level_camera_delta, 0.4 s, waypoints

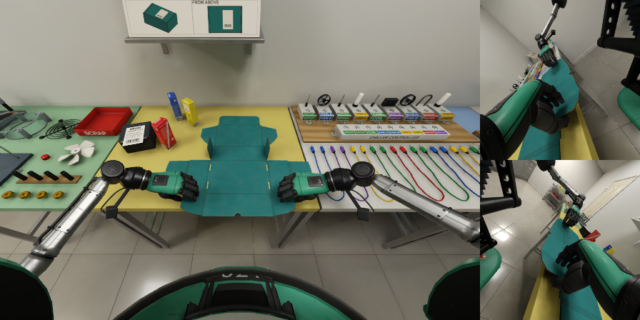R 163 512 251, -33 94 8, -94 -33 1, 29, tips 15 25 124, 21 69 125, 4 69 125, -12 70 122, -28 71 109. L -176 511 254, 33 94 7, -94 33 0, 29, tips 15 -25 124, 21 -69 125, 4 -69 125, -12 -69 122, -28 -72 109. Base. Head 0 48. Camera 1393, 0 77 64, 100 0 0

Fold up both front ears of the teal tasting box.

R435461501500500500499t500500500i500499500m500500500r500499500l500500500 L563462499500500500499t500500499i500500500m500501500r500501500l500501500 B500500500
